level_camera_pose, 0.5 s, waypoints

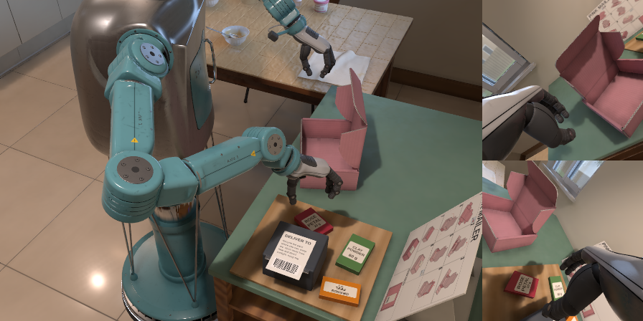R 138 815 799, 7 100 1, 97 -7 24, 70, tips 15 4 125, 22 89 126, 4 89 126. L 199 789 1273, 7 100 -1, -96 7 28, 22, tips 16 -28 124, 21 -66 125, 5 -65 125. Base. Camera 1780, -2 66 75, 100 2 0
R535704450507600501597493524070t500500500i500500500m500500500 L550697568507600499404507528022t500500500i500500500m500500500 B500500500

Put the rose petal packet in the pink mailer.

R534703450507600501597493524070t500499500 L550697569507600498404507528022 B503488512
